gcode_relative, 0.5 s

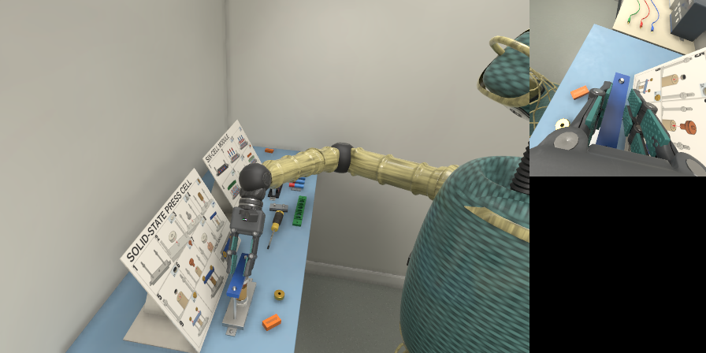R 520 300 139, -32 59 -74, 87 49 1, 29. Base. Camera 79 753 737, 56 -68 -47, -76 -65 3

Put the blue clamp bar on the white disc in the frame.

G91 G1 X0.1 Y0.3 Z-3.2 A0.0 B0.0 C0.0 S44.5
